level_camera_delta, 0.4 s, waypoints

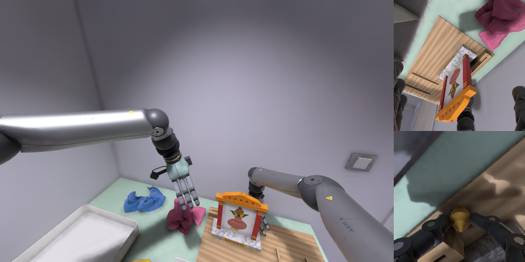R 303 743 527, -4 100 -3, 57 0 -82, 21, tips 0 -19 145, 23 97 134, 0 19 146, -23 102 130. L -39 396 399, 28 96 7, -22 -1 97, 126, tips 0 76 145, 23 -74 147, 0 -74 147, -23 -74 147. Base. Camera 781, 0 36 93, 100 0 0

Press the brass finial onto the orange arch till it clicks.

R500497501500500500483t500528485i500493505m500457475r500490508 L500500500 B500500500
